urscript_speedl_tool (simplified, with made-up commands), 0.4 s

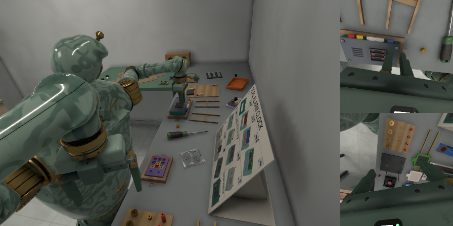R -166 322 253, -1 100 1, 98 1 21, 110. L 8 501 941, 0 100 2, -34 2 -94, 18. Base. Camera 1404, -6 51 86, 99 12 0

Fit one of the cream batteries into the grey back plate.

right: speedl(in_tool([0.000, 0.000, 0.000, 0.00, 0.00, 0.00]), a=5)
right: rq_move(0)
left: speedl(in_tool([0.000, 0.000, 0.000, 0.00, 0.00, 0.00]), a=5)
left: rq_move(214)
set_base([-0.003, 0.007, 0.000])
